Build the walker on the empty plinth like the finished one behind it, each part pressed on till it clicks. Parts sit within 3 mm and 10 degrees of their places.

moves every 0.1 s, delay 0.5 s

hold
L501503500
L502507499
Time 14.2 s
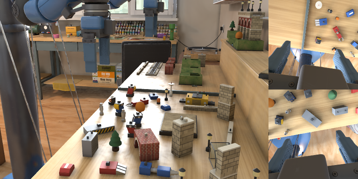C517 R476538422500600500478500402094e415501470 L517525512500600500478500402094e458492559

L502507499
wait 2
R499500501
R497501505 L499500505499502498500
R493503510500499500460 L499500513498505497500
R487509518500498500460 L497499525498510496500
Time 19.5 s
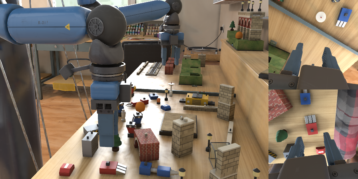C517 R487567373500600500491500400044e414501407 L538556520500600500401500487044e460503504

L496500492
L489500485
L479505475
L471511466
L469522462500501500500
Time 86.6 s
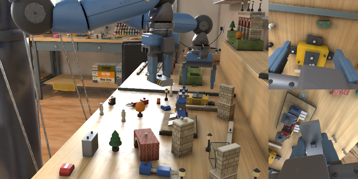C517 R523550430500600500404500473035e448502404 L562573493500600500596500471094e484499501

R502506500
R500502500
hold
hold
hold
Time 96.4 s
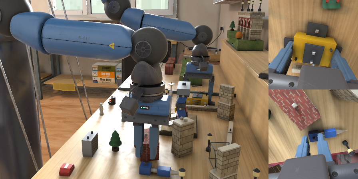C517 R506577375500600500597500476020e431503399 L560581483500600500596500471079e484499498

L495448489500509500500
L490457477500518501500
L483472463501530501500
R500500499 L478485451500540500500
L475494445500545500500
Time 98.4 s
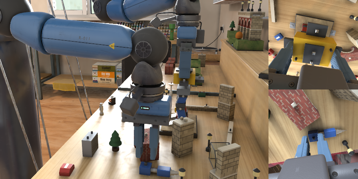C517 R506577375500600500597500476020e431503399 L536545432500600500479500402079e477499484

L500505500
L500506500
L500505500
hold
hold
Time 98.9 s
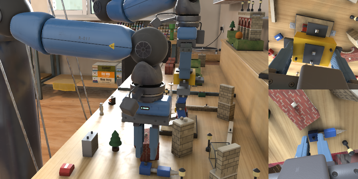C517 R506577375500600500597500476020e431503399 L536546432500600500479500402079e477499485

L500505500
L500510500
L500514500
L500518500
L500519500
hold
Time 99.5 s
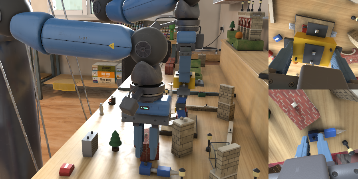C517 R506577375500600500597500476020e431503399 L536548432500600500479500402079e477499485

hold
L500510500
L500502500
L500499500
L500496500
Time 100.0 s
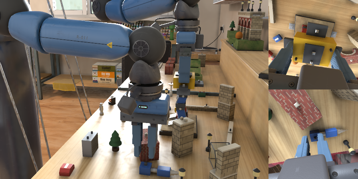C517 R505577375500600500597500476020e431503399 L536548432501600500479500402079e477498484

hold
hold
hold
hold
L500497499500500500510
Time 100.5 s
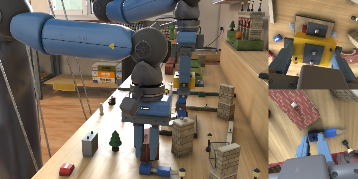C517 R506577374500600500597500476020e431504399 L536548432500600500479500402079e476499485

L500497499500500500508
hold
hold
hold
hold
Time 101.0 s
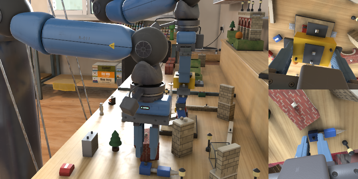C517 R506577375500600500597500476020e431503399 L536548432500600500479500402079e476499485

L499501501
hold
hold
hold
hold
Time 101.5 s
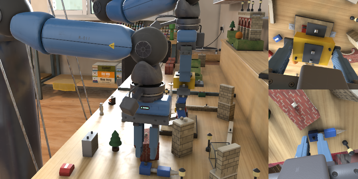C517 R506577375500600500597500476020e431503399 L536547431501600500479500402087e477499485

L499501501
hold
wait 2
R500504501 L500493500
R500509501 L500485500
R500510500 L500477501500501500500
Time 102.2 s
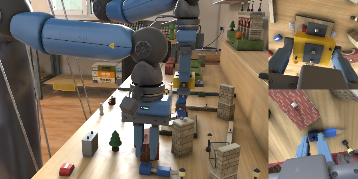C517 R506577375500600500597500476020e431503399 L536548432500600500479500402087e476499485

R500509500500500499480 L499474504500503500500
R500505500 L497481514500509500500
L494492526501516500460
L491501539501525500460
L489507548500532501460
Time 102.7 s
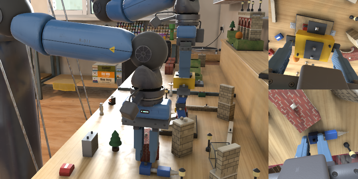C517 R506580375500600500597500476020e432503398 L536542432501600500478500402087e477499484

L488516552500534501500
L489525551501533500500
L491532543501529500465
L493537532500522500500
L496539519500513499500
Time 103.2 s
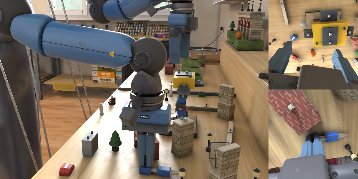C517 R506581375500600500597500476005e432503398 L532538448500600499444500417086e470502493

L498539509501507499500
L499539503
L500538501
L500534500
L500529500
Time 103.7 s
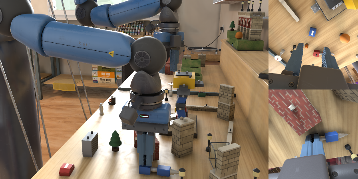C517 R506581375500600500597499476005e432503399 L528556469500600499413500451037e456503503

L500521500
L500513500
hold
hold
hold
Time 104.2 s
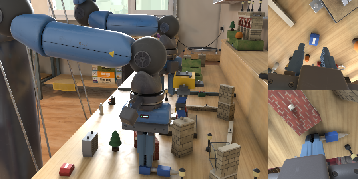C517 R506581375500600500597500476005e432503399 L528576470500600500411500454037e456503503

L499500500
R500499500
R500493500 L500500500
R500483500
R500468500
R500456501500502500500
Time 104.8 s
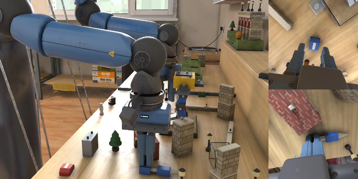C517 R506581375500600500597500476005e432503399 L528580470500600500411500454037e457503503

R502448505500510501500
R506444509500519501500
R510445514500530500500
R512451518501539500500
R513465521501544500500
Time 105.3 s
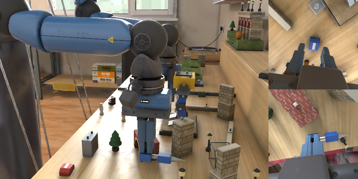C517 R506568375501600500597499474005e430503399 L528580470500600500411500454037e457503503

R514478522500546500500
R514489522500546500500
R513497521501546500500
R513500521501546500500
R514500522500546500500
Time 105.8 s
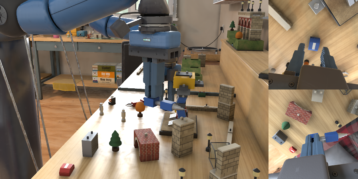C517 R511542383501600500565499424005e435503398 L528580470500600500411500454037e457503503

R514500522500546499500
R513499521500546499500
R513499521500546500500
R513500522500547500500
R513500522500546499500
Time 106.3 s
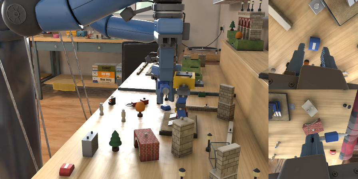C517 R520539396500600499475499403005e443503398 L528580470500600500411500454037e457503503

R513500521501546499500
R513499520501545499500
R512499519500542500500
R510501516500534500500
R507504511500523499500
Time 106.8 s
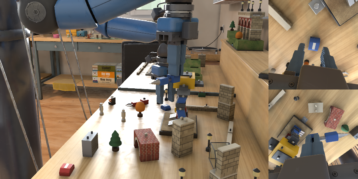C517 R526539407500600499413499450005e450502400 L528580470500600500411500454037e457503503

R503508506500512499500
R500510501500505500500
R499506500
R499502500
hold
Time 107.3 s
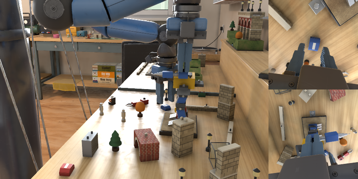C517 R533540416500600500401500517005e456500402 L528580470500600500411500454037e457503503

hold
R501500502
R501501503500501500500
R501501502
R500501501
R500503500
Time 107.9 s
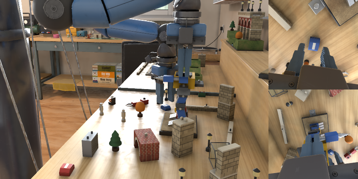C517 R533543417500600500402500521005e456500402 L528580470500600500411500454037e457503503

R500505500
R500505500
R499505500
R500505501
hold
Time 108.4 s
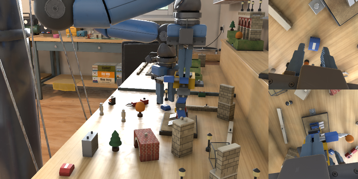C517 R533544418500600500402500522005e456500403 L528580470500600500411500454037e457503503

hold
R500505500
R500508500
R500511501
R500514501
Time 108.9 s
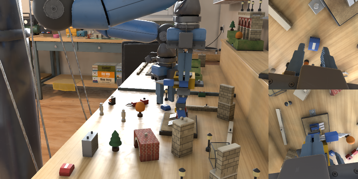C517 R533546418500600500402500522005e456500403 L528580470500600500411500454037e457503503

R499515501
R499514501
hold
hold
R499508501
R499502501
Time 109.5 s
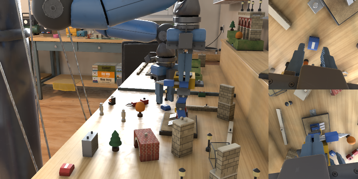C517 R533546417501600500402501522005e456500403 L527579470501600500411501454037e457503503

R500499501
R500498501
R500497501
hold
R500498501
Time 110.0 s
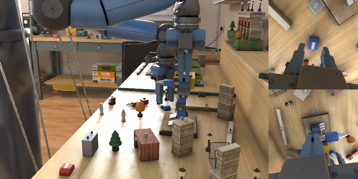C517 R533546417501600500402501522005e455501403 L527580470501600500411501454037e457504503

hold
R500498501501500500510
R500498501501500500508
hold
hold
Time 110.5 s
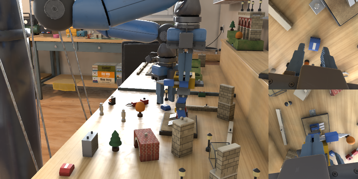C517 R533546418500600499402500522005e456501403 L528580470500600500411500453037e457503503

hold
hold
hold
hold
hold
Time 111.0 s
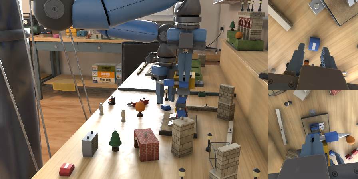C517 R533546418500600500402500522013e456500403 L528580470500600500411500454037e457503503

R500494500500500499500 L499505500
R499486500500499497500 L499510499
R496476499501497496500 L499511499500499500500
R492469496501493495500 L500510500500499500463
R482472492500485495500 L500506500
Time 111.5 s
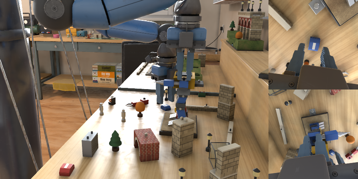C517 R533545418500600500402500522013e456500403 L528580470500600500411500454037e457503503

R471482489499478496540
R461494485498471498540 L499500500
R454504483496466501540
R452514482496465502540
R452523482497465504527
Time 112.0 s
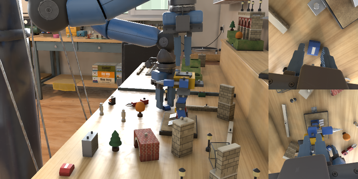C517 R529533416508600502401508509013e450502401 L528585470500600500412500453036e458503502

R452531482497464505500
R452535482497464505500
R452536482498464504500
R453537482499465502500
R459537484500469501500
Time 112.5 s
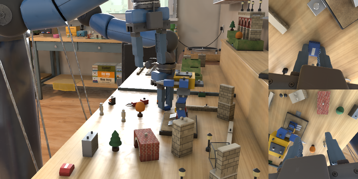C517 R505537407506600501414506449063e426503397 L527585470500600500412500453022e458503502

R467535488500475501500
R478532492499483501500
R488528495499490500500
R495519498500495500500
R498511499
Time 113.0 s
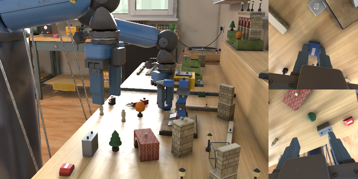C517 R479557398500600501463501407063e399497399 L527585470500600500412500453022e458503502

R500505500
hold
hold
hold
L500492500
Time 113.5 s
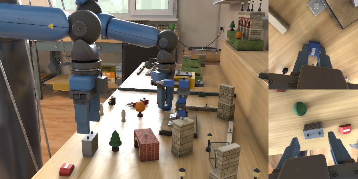C517 R472570395500600500481500402063e394495401 L528585470500600500412500453022e458503502

L500482500
L500467500
L500453500
L500445500
L500442499
L501442493500497501500
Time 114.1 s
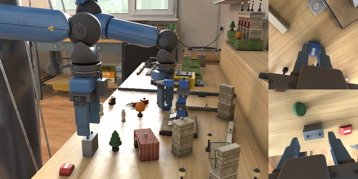C517 R472570395500600500480500402063e394495401 L528581470500600500412500453022e457503503

L502446484500492501500
L504458467500484501500
L505471451500477500500
L506485441500472500500
L506495437500469500500
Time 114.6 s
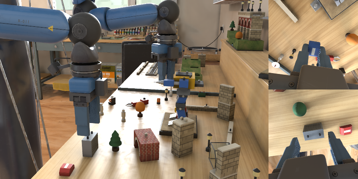C517 R472570395500600500480500402063e394495401 L527555469501600500412501452022e456503503

L507499436499469500500
L506500439499470500500
L505501452499476500500
L503503466499483500500
L502508482499490500500
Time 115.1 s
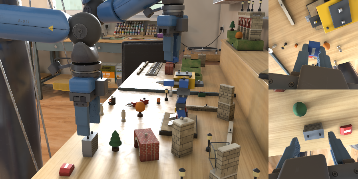C517 R472570395500600500480500402063e394495401 L530538446500600501438501422022e471501491

L501511494
L500507499
hold
L500500500
hold
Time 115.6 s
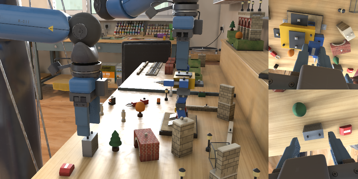C517 R472570395500600500480500402063e394495401 L532539420500600501477501403022e479496477

hold
hold
hold
L501499500
hold
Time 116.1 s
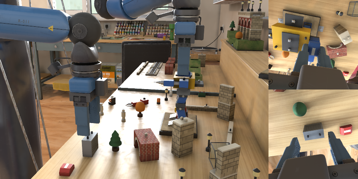C517 R472570395500600500480500402063e394495401 L532542419500600500479500402022e479496477

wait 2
L499501500
L499502500
L499504500
L500506500
L500506500
L500505500
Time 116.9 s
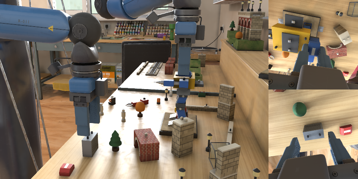C517 R472570395500600500480500402063e394495401 L533542419500600500479500402022e479496477

L500503500
hold
hold
L500505500
L500508500
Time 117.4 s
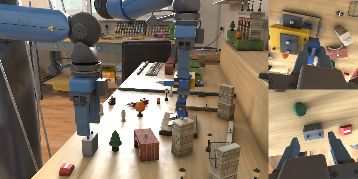C517 R472570395500600500480500402063e394495401 L532544419500600500479500402022e479496478

L500510500
L500513501
hold
L500513501
hold
hold
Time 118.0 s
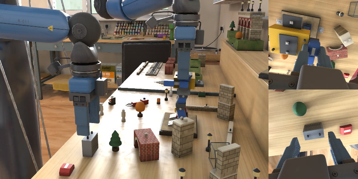C517 R472570395500600500480500402063e394495401 L532545419501600500479500402022e479496477

L500507501
L500502501
L500500500
L500498500
L500497500
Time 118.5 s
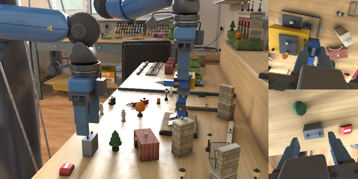C517 R472570395500600500480500402063e394495401 L532545419500600500479500402022e479496477

hold
hold
hold
L500498500500500500510
L500498500500500500508
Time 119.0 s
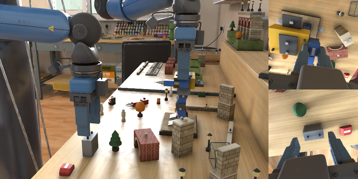C517 R473570395500600500480500402063e394495401 L532545419500600500479500402022e479497478

hold
hold
hold
hold
hold
hold
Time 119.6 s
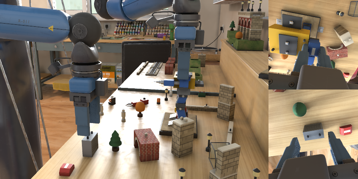C517 R472570395500600500480500402063e394495401 L532545419500600500478500402022e479496478

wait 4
R500505500500501500500 L499493500
R501511499 L499486501
R500514499 L498483503
R500514500 L495484507500501499500
R500512500 L487490515500503499500
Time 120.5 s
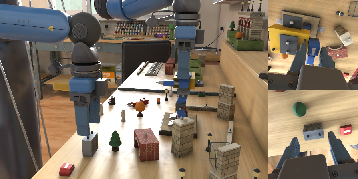C517 R472570395500600500480500402063e394495401 L532544419500600500479500402030e479496478

R500509500500500500460 L478497525500506500504
R499505501500500500460 L471500534499507500500
R499501501500500500460 L467500539499508499500
L465502541500509499500
L465505541501509500500
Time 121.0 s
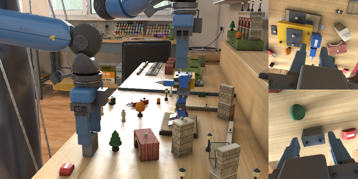C517 R473577395500600500479500402063e396496401 L529537423501600500476500403030e477498480

R500500500499500499460 L466512541501508501500
R501500500500500499490 L466521541501508501500
R501500500500500500490 L465530541501509501500
R500500500500500500490 L465537541501509501500
R500500500500500500500 L465539541501508501500
